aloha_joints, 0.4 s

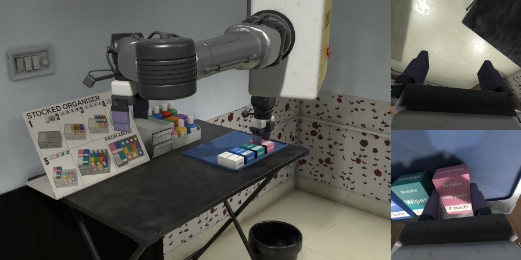R joints 26 85 -97 119 32 -38 88, 156 -447 789, 0 0 -100, -39 -92 0, 49. L joints 98 81 -101 138 88 -87 57, 331 342 1109, 0 0 -100, 0 -100 0, 94. Torso joints 436. Base. Camera -176 1343 1467, 31 -89 -33, -95 -32 -1
[1.709, 1.411, -1.764, 2.417, 1.544, -1.518, 1.002, 1.00, 0.457, 1.480, -1.696, 2.077, 0.559, -0.669, 1.533, 0.53, 0.436, 0.000, 0.000, 0.000]

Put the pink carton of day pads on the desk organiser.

[1.710, 1.411, -1.764, 2.416, 1.544, -1.518, 1.002, 1.00, 0.525, 1.534, -1.630, 2.174, 0.705, -0.771, 1.432, 0.50, 0.436, 0.000, 0.000, 0.000]
